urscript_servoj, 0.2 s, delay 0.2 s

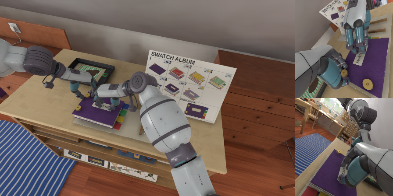R joints 87 37 -59 95 107 -66 -54, 695 2 98, -4 28 -96, -13 95 28, 26, tips 21 34 152, 30 81 154, 6 81 154. L joints 117 53 -98 112 66 -49 33, 720 126 92, -2 0 -100, -81 58 1, 29, tips 21 -33 153, 33 -83 154, 9 -83 155. Torso joints 406. Base. Camera 369 -301 672, 61 19 -77, 37 -92 7
servoj([1.5261, 0.6418, -1.0365, 1.6544, 1.8623, -1.1572, -0.9412]) # right
rq_move(198) # right
set_thumb([0.021, 0.034, 0.152]) # right
set_index([0.030, 0.081, 0.154]) # right
set_middle([0.006, 0.081, 0.154]) # right
servoj([2.0428, 0.9199, -1.7149, 1.9613, 1.1540, -0.8531, 0.5719]) # left
rq_move(192) # left
set_thumb([0.021, -0.033, 0.153]) # left
set_index([0.033, -0.083, 0.154]) # left
set_middle([0.009, -0.083, 0.155]) # left
set_torso([0.406])
set_base([0.000, 0.000, 0.0000])

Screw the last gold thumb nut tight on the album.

servoj([1.5210, 0.6408, -1.0358, 1.6495, 1.8647, -1.1555, -0.9492]) # right
rq_move(187) # right
set_thumb([0.021, 0.029, 0.154]) # right
set_index([0.030, 0.082, 0.155]) # right
set_middle([0.006, 0.082, 0.154]) # right
servoj([1.9822, 0.8365, -1.6489, 2.0462, 0.8009, -1.2972, 1.3730]) # left
set_index([0.033, -0.084, 0.154]) # left
set_middle([0.009, -0.083, 0.154]) # left
set_base([0.000, 0.000, -0.0001])
